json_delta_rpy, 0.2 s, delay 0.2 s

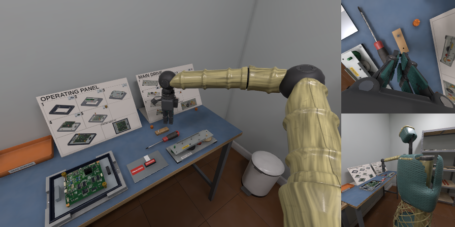R 758 -239 91, 0 0 -100, 88 -47 0, 8. Base. Head -20 35. Camera 133 -30 606, 77 -27 -58, -33 -94 0

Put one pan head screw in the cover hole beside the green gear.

{"arm": {"position": {"x": -43.7, "y": 0.8, "z": 0.3}, "rotation": {"roll": -0.2, "pitch": 0.0, "yaw": -4.9}, "grip": 0.00}}
